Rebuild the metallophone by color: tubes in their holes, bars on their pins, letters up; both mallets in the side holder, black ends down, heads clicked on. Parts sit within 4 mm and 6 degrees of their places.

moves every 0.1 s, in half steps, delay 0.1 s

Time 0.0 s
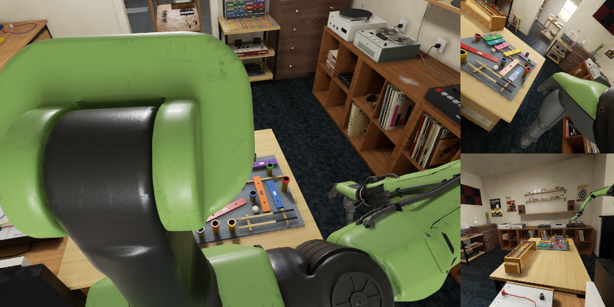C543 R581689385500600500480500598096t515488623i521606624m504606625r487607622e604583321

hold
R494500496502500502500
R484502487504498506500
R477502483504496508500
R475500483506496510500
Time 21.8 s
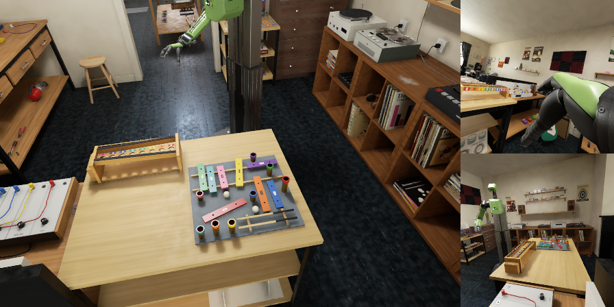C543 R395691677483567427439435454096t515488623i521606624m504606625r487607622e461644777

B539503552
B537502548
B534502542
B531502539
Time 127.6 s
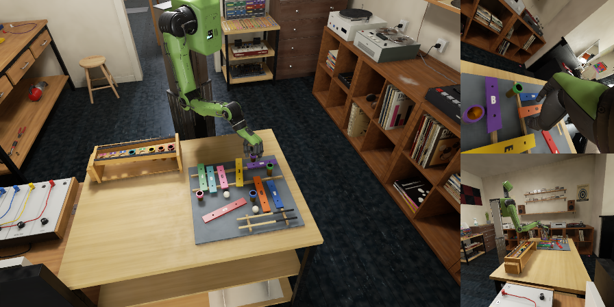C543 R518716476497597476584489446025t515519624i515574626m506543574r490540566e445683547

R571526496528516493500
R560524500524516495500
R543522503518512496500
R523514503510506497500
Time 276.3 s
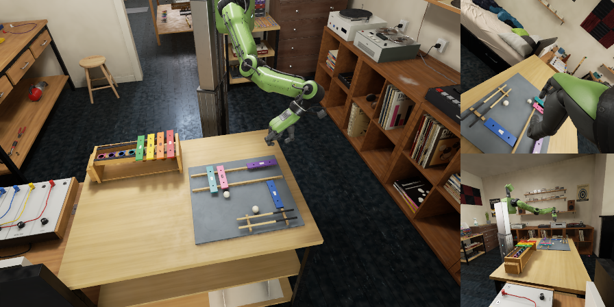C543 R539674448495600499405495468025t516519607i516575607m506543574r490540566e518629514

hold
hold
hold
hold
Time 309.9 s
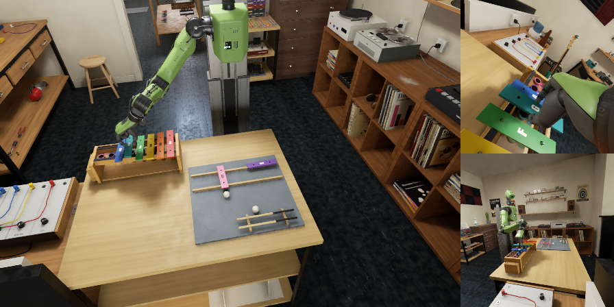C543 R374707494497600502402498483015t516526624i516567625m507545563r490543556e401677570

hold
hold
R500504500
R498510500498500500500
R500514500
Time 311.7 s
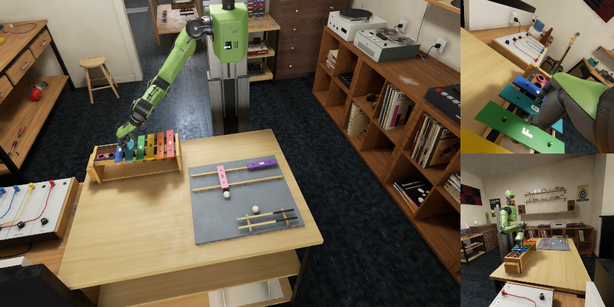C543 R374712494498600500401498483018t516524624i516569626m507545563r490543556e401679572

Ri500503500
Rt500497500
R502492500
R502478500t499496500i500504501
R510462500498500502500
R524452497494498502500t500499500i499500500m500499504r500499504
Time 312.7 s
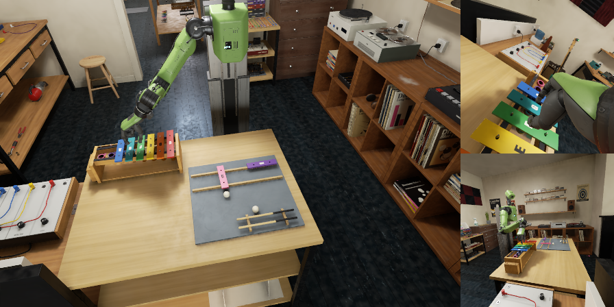C543 R384702493497599490402495479021t516521624i515572626m507543569r490540561e401680573

R588498505476482493500t499500500
R576498507478484491500r500500502
R556498506486488493500
R528500501494494496500
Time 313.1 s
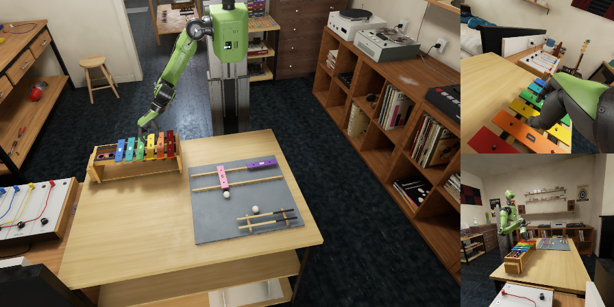C543 R402701493505596472406495467021t515522624i515572626m507543574r490540565e404686581

R508502498
hold
hold
hold
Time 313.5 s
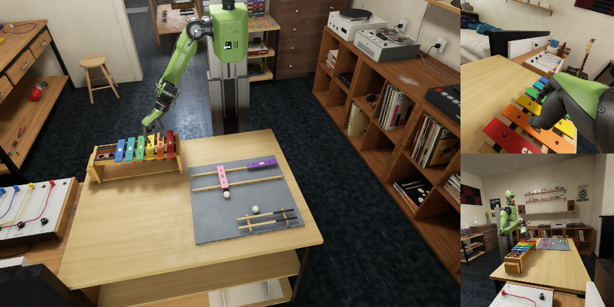C543 R406701494507595469407495464021t515522624i515572626m507543574r490540566e405687583

hold
B500500506
B500500516
B500500528
R502498498 B500500539
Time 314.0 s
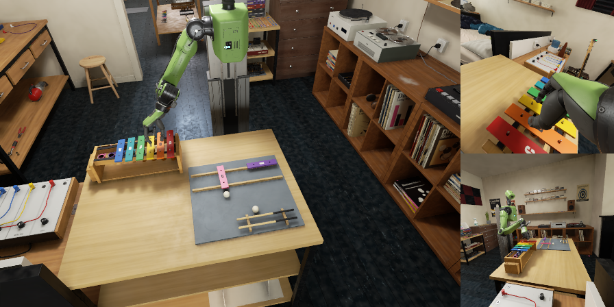C543 R408701492508595469407495463021t515522624i515572626m507543574r490540566e406687581

B500500549
R502500500 B500500557
R502500500 B500500564
R502500500500498500500 B500500570
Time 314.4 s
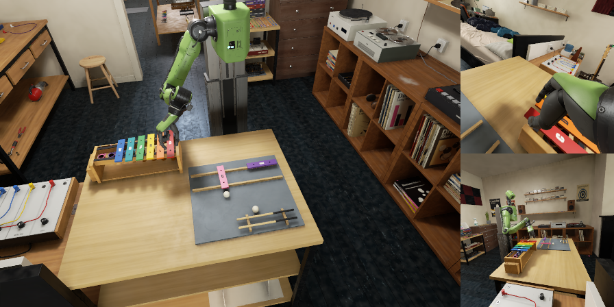C543 R429701482512595471413496450021t515522624i515572626m507543574r490540566e414687569

B500500575
R502500500 B500500578
B500500579
B500500578
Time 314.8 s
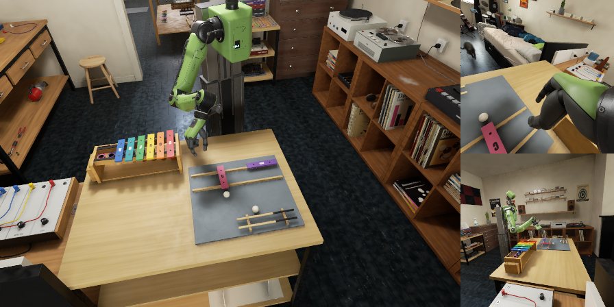C543 R464701472518595474427495432021t515522624i515572626m507543574r490540566e430688554

B500500577
B500500573
B500500567
B500500560
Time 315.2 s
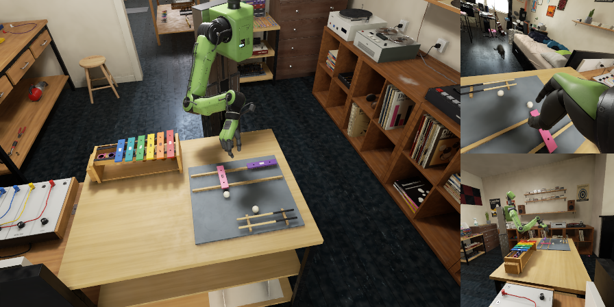C543 R501701470523595479445495417021t515522624i515572626m507543574r490540566e450688542

B500500551
B500500542
B500500532
R497500500 B500500521
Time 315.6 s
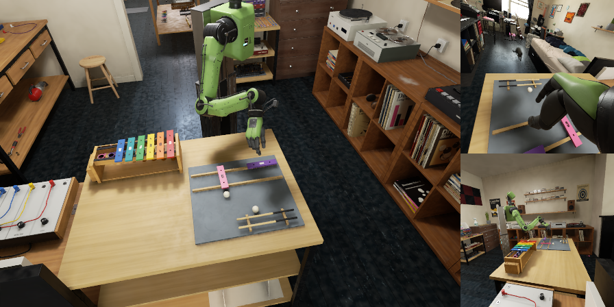C543 R527701474526595483459495409021t515522624i515572626m507543574r490540566e464688537

R497500500500502500500 B500500509
hold
hold
R500500500
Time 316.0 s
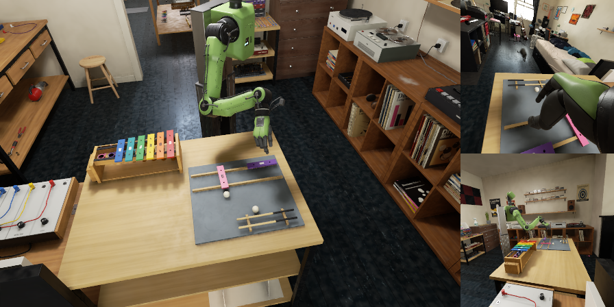C543 R533701475527595484461495408021t515522624i515572626m507543574r490540566e468687536

hold
hold
R499514507501492504500t500499500i500501500
R499532516502484510500
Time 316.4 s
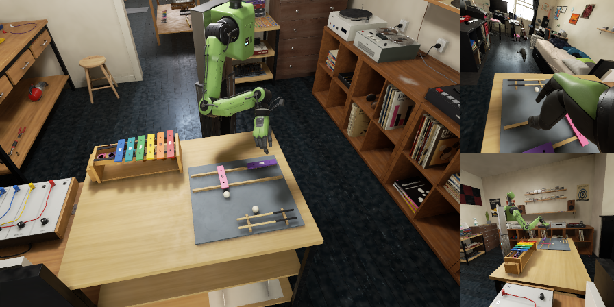C543 R533702475527595484462495408021t515522624i515572626m507543574r490540566e468687536

R497546520503478514500
R497552523502474516500
R496556527503472517500
R496556530503470517500
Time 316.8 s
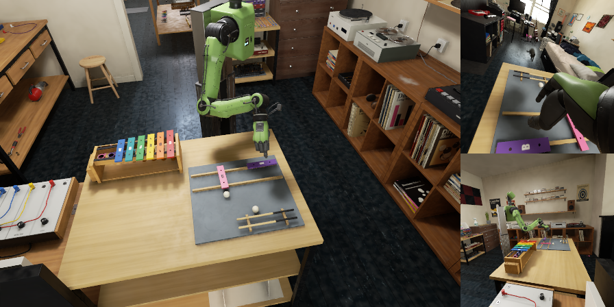C543 R531712480519598490479494402022t515521624i515573626m507543574r490540566e465690540

R495556528503470517500
R495556528503472517500
R495556528503472514500
R492556528503472514500
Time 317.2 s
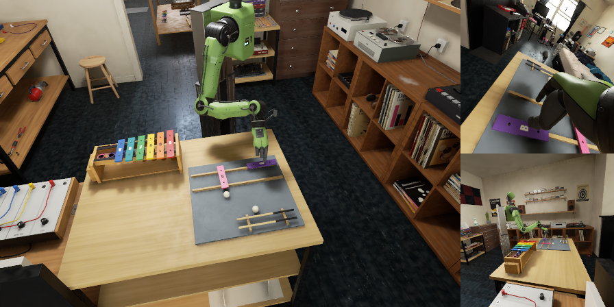C543 R530724486508600496502495400022t515521624i515573626m507543574r490540566e461693546

R493546524502476513500
R495534520502482510500
R497520511500490506500
hold
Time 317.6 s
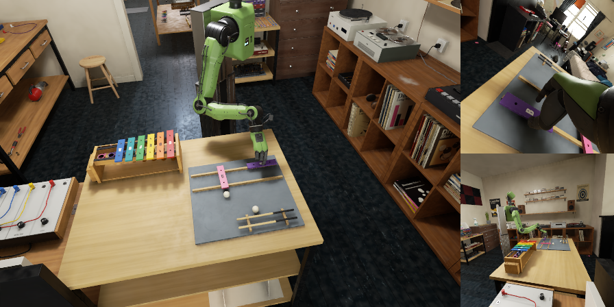C543 R528733491500600498518498402022t515521624i515573626m507543574r490540566e458695552

R501500501500500500500
hold
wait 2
R501510496
R503522494501500499500
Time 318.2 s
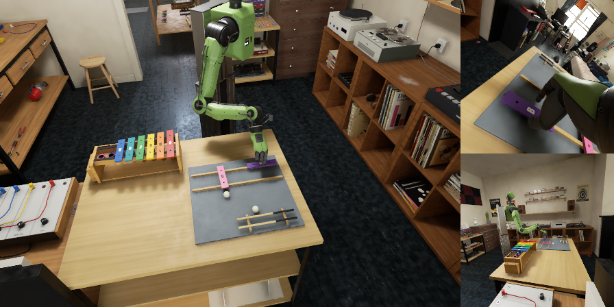C543 R528734491500600498519498402022t515521624i515573626m507543574r490540566e458695552

R503526497
R500524500503500500500
R499514501
R500504500
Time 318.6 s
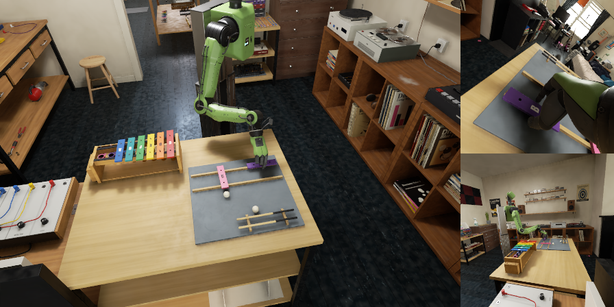C543 R528739490500600500519500402022t515521624i515573626m507543574r490540566e459696553

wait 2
Rt500504500i500495500
Rt500505500i500494500
Ri500494500
Rt500504500i500495500
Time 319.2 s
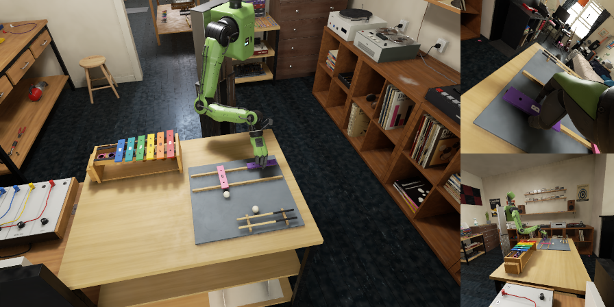C543 R528739490500600499519499402018t515523624i515570626m507543574r490540566e459696553

Rt501507499i501491498
Rt502522494i503477492m500500497r500500498
R500498500t504534487i506466485r500500497
R500484500497500500500t503530489i505471488m500500497
R501468496497502500500t503529490i505472489m500500497r500500497
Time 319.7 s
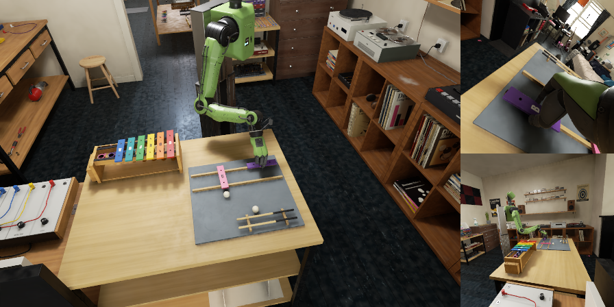C543 R528739490500600499519499402014t515525624i515566625m507543572r490540564e459696553

R498454476497510503500t502527491i504474490m500500497r500500497
R494444452496518504500t502525492i501475491m500500497
R488444429496526504500t504523493i501477492m500500497r500500497
R482450413496530504500t504520494i504480494m500500497
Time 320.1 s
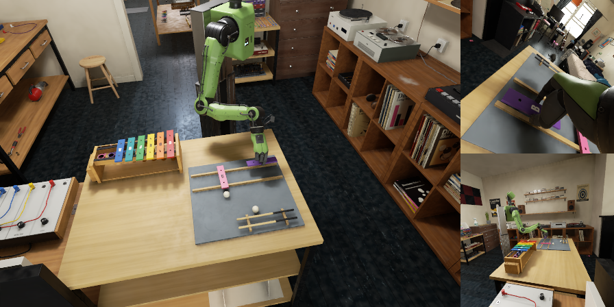C543 R527730485498600497512497401014t514526624i515566625m507543568r490540561e461694548

R478450406497532503500t503517495i503483495m500500497r500501497
R475448408497534503500t502514497i501485496m500500497
R471446410500534503500m500501498r500501498
R466444411499534501500t501516496i502484495m500501498r500501499
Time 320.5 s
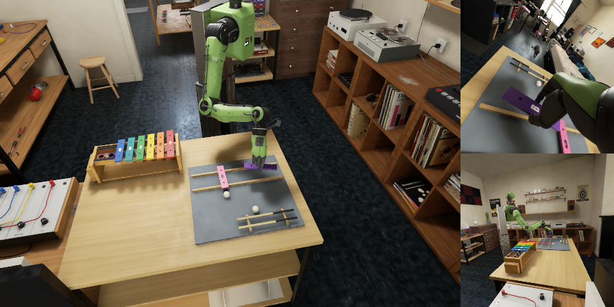C543 R523719465495600496488495401015t515525624i516567626m507543565r490541558e469687535

R464444414500532500500m500501499r500501499
R461444420501530499500t501515496i502486496r500501499
R461446428500528497500r500501499
R465454444500524497500t501517496i502484496
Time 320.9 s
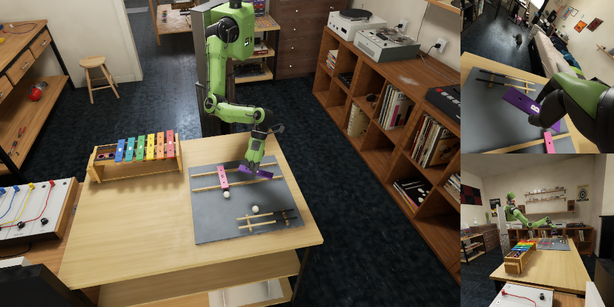C543 R516708447494600498465496407015t515525625i515566625m507545563r490542556e477677523

R477472469500514497500t501518495i502483495
hold
Rt501517495
Rt501515496i503484496
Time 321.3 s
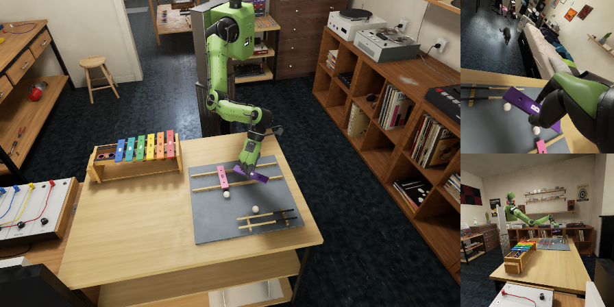C543 R511702439496600499454498411015t515525624i515567626m507545563r490543556e479671518

Ri503485496
Rt501514496 B500500495
Ri502485496 B500500486
Rt501515496 B500500475
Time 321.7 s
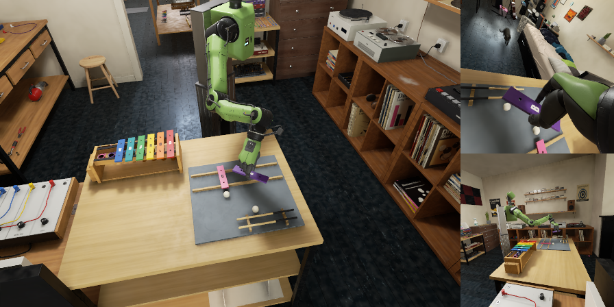C543 R511702439496600499454497411015t515525624i516567626m507545563r490543556e479671519

R497498500t501517496i502483495 B500500464
Rt501518495i502482494 B500500455
R497498500500500500500 B500500447
B500500440
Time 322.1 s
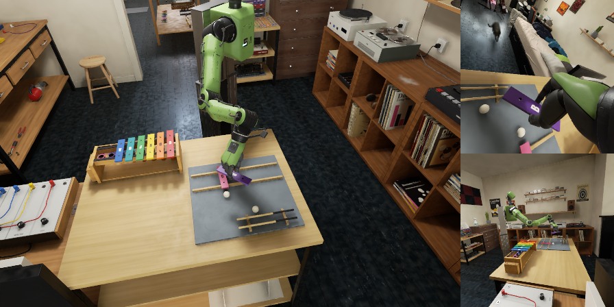C543 R491702438496600499445497416015t515525624i515567626m507545563r490543556e467671520

Rt502519495i503482494 B500500433
Rt501520494i503481494 B500500428
Ri503480494 B500500423
Rt501521494 B500500421
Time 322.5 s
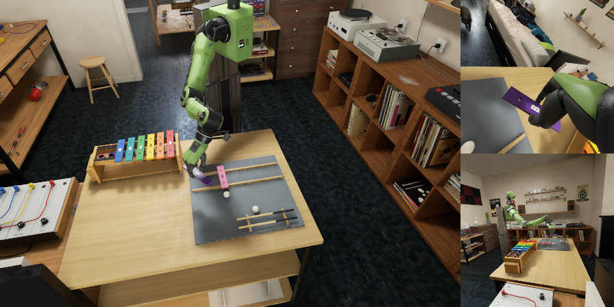C543 R453702442495600500430497429015t515525624i515566625m507545563r490543556e446671527

R499500502t502521494 B500500419
Rt502520494 B500500419
R499498502 B500500420
Rt502519495i503481494 B500500423
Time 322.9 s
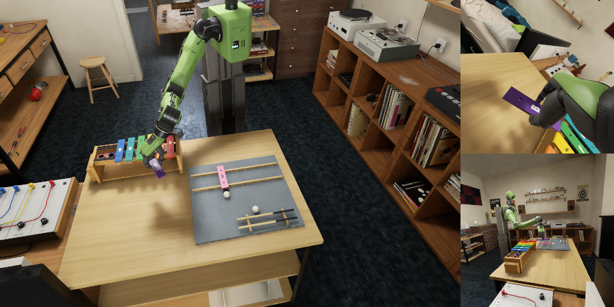C543 R408702456496600501415497447015t515526624i515567626m507545563r490543556e422671541

B500500427
B500500432
R502498500t501518495i503482494 B500500439
Ri503482495 B500500446
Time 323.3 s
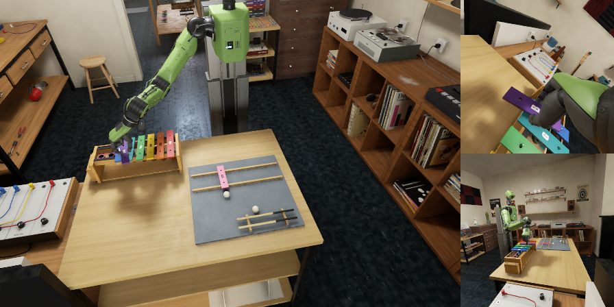C543 R371702479496600502405497468015t515526624i515567626m507545563r490543556e404671559

Rt501517496 B500500454
Rt502518495 B500500463
R502498500 B500500473
B500500484
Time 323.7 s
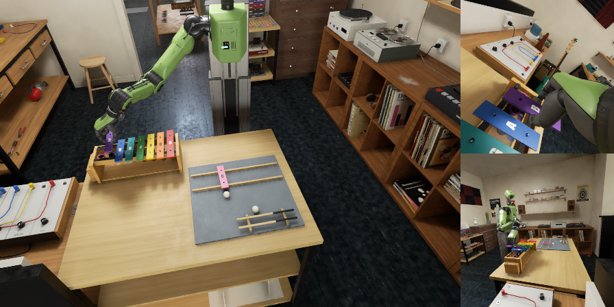C543 R351702497497600503402497481015t515525624i515567626m507545563r490543556e394671572

R504500497t502517496i503483495 B500500493
hold
R502498500
Rt501516496i502484495
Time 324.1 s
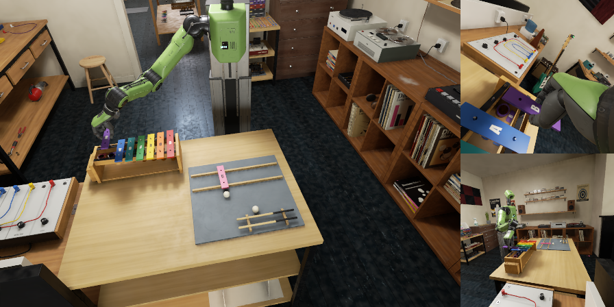C543 R347702501497600503401497484015t515525624i516567626m507545563r490543556e392671574

hold
hold
hold
R508506476491500497500t502517495i502483495
R517514455485500492500
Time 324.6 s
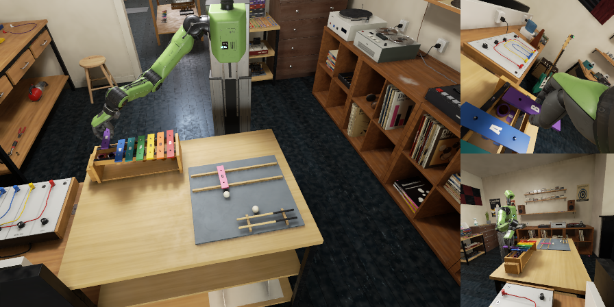C543 R347702501497600503401497484015t515525624i516567626m507545563r490543556e392671574

R520524448485500492500
R517526457487500492500t502518495
R512518476491500495500t502519495i502481494
R505504491
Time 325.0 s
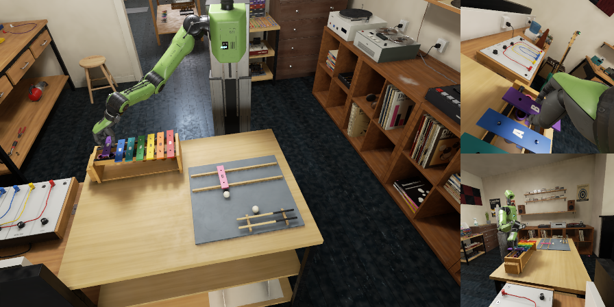C543 R351706491502600493401501484015t515525624i516567626m507545563r490543556e397671569

hold
hold
R500500500498498502500
R500502500
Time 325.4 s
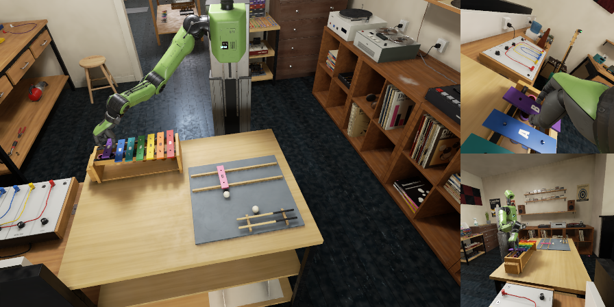C543 R351707490503600491401501484015t515525624i515566625m507545563r490543556e397671569

R500504500498498502500
R500504500498496502500t501518495i503482495
R502510502498496502500
R500518502496498503500
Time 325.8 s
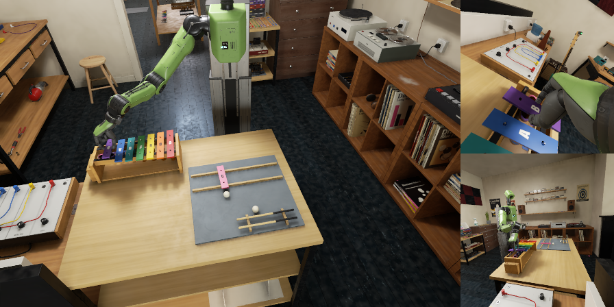C543 R351708490501599490402499482015t515525624i515567625m507545563r490543556e397672570

R500522500
R500522500498500498500
R502514500t501517496i502483495
hold
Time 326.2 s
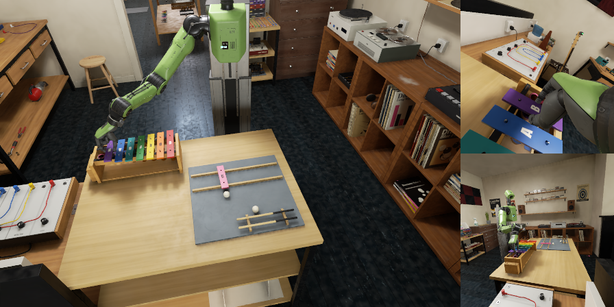C543 R351712490501599488402498481015t515525624i515567626m507545563r490543556e397674572

Rt502516496i503484495
Rt502515496
R500500500t501512497i502488497
R500502498498498500500t500505499i500495499
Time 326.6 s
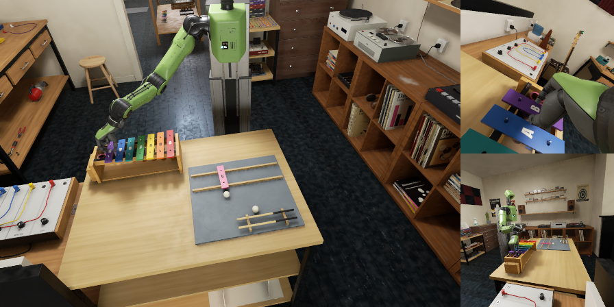C543 R351713490501599488402499482015t515525624i515567626m507545563r490543556e397674572

R501502494t500499500i499501500
R501490496t500498500i500502500
R500474498500498502500t500497500i500503500
R498458500497494509500t500496500i500503500
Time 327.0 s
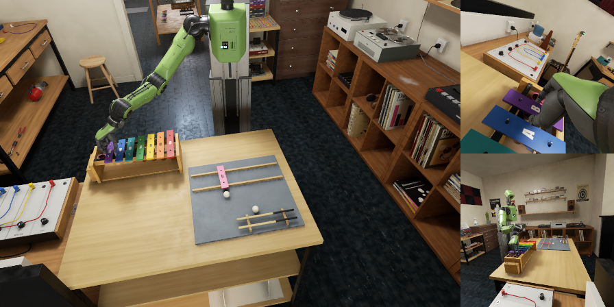C543 R351713489501599487402498481018t514524624i514569626m507545563r490543556e398674572

R499454504494490513500t500498500i500504500m500499503r500499502
R499468506493484517500i500502500m500500506r500498506
R497482507491478522500m500498507r500498508
R499492508491474522500m499500506r500498506
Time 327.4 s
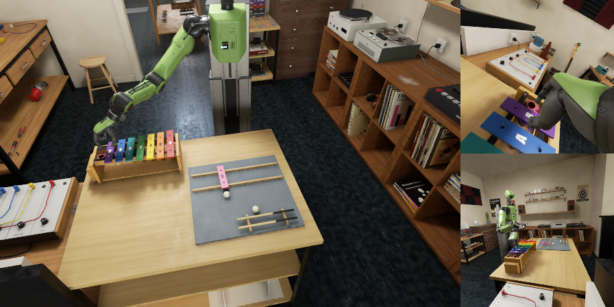C543 R351704490493598483404489474022t514521624i515572626m507544566r490542558e395674576

R499494508491474522500m499500505r500499505
R502496510489474522500t500501500m500500502
R504496512489472522500m500500502
R504498513491472520500m500500502
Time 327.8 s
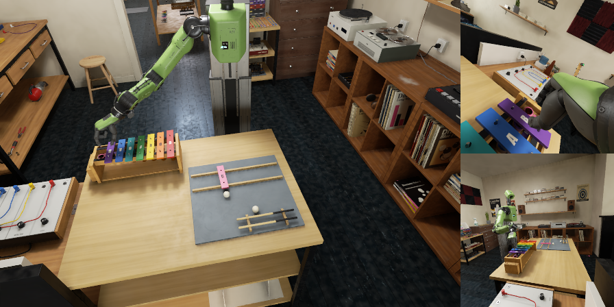C543 R350702491481595474414471457022t514521624i515573626m506543572r490540565e390677588

R504498513493472517500
R505498515493472517500
R507498517495470517500
R507500517494468515500
